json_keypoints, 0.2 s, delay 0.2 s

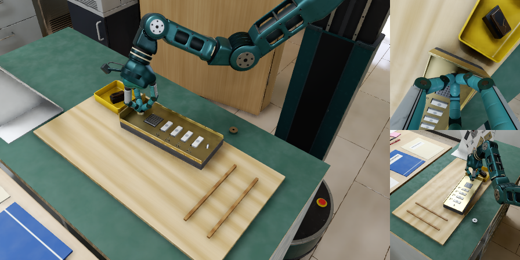R 505 -349 922, 0 0 -100, -100 1 0, 3, tips 0 -9 151, 8 5 151, -8 5 151. Base. Camera 1028 234 1591, -58 -42 -70, -62 79 4
{"arm": {"points": [504.5, -348.8, 1042.3, 516.0, -349.1, 922.4, 493.5, -348.9, 922.3], "thumb": [0.0, -9.4, 151.2], "index": [8.5, 4.9, 151.3], "middle": [-8.2, 4.7, 151.2]}, "base": [0.0, 0.0, 0.000]}

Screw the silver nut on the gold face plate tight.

{"arm": {"points": [505.1, -349.1, 1053.9, 519.5, -345.6, 933.9, 490.3, -352.9, 933.9], "thumb": [0.0, -13.0, 153.3], "index": [11.4, 6.8, 153.3], "middle": [-11.0, 6.6, 153.3]}}
